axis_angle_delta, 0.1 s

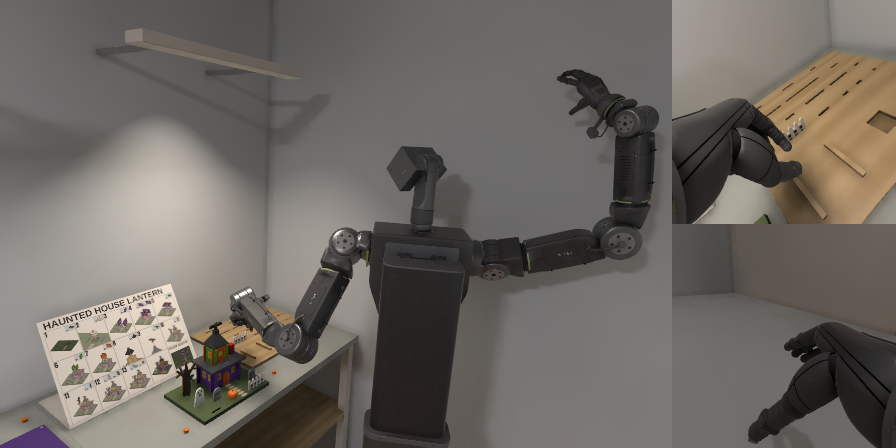R 127 -361 960, 96 28 -6, -8 45 89, 81, tips 13 -10 103, 18 89 104, 3 90 105, -11 90 102, -24 88 86. L 230 557 119, 27 -23 -93, -69 -72 -2, 6, tips 13 -26 105, 13 -53 105, 6 -37 63, -8 -34 55, -18 -33 50. Base. Camera -1123 108 818, 97 11 -21, 12 -99 6

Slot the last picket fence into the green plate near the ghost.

right rotation: -0.05 0.94 -0.35 0.1; index: 0.0 0.0 0.0; middle: 0.0 0.0 0.0; ring: 0.0 0.0 0.0; little: 0.0 0.0 0.0
left position: 3.9 2.8 -1.3; rotation: -0.30 -0.36 0.88 11.9; gripper: 0.6; thumb: 0.0 0.0 0.0; index: 0.0 0.0 0.0; middle: 0.0 0.0 0.0; ring: 0.0 0.0 0.0; little: 0.0 0.0 0.0
base: 0.0 0.0 0.0
